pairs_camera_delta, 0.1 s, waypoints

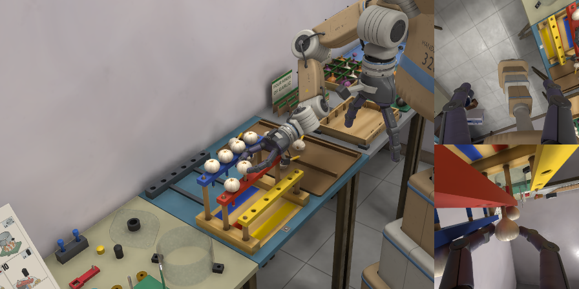R 79 61 1373, -76 56 -32, 53 25 -81, 36, tips 0 -27 146, 0 26 146. L 314 -14 1014, 8 84 54, -40 -47 79, 126, tips 0 75 146, 0 -74 147. Base. Camera 994, -8 -84 -54

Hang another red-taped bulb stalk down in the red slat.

R: position x=+2 y=+21 z=+14 rotation rx=+0.1 ry=+0.1 rz=-0.1 grip=-14 thumb thumb_x=+0 thumb_y=+10 thumb_z=-3 index index_x=+0 index_y=-16 index_z=-5 | L: position x=+0 y=+0 z=+0 rotation rx=+0.0 ry=+0.0 rz=+0.0 | base forward=-1 left=+0 turn_left=+0.0
